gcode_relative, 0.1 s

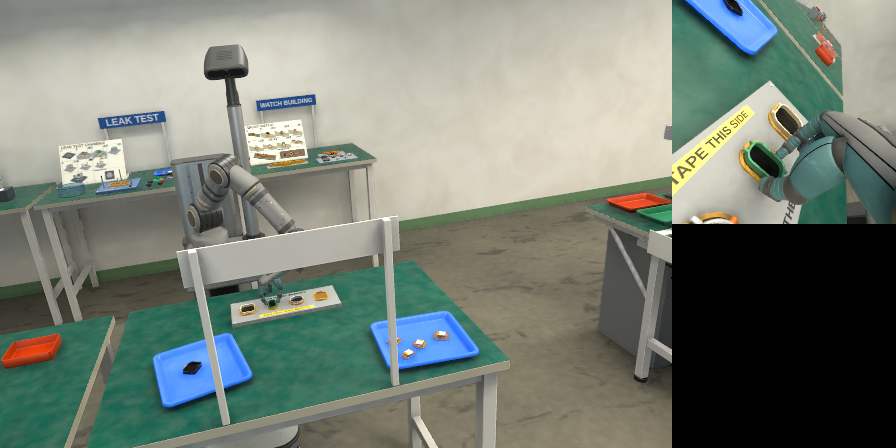R 366 170 28, 1 -2 -100, -1 -100 2, 16, tips 13 18 104, 13 56 106, 6 38 53. Base. Camera 1790 105 777, -92 19 -34, 23 97 -9

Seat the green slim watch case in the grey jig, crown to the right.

G91 G1 X1.2 Y-1.1 Z4.5 A0.1 B-0.2 C0.0 S31.0
M100 (thumb) 0.0 -6.2 0.0
M100 (index) 0.0 7.1 -0.5
M100 (middle) 0.0 -0.5 3.0
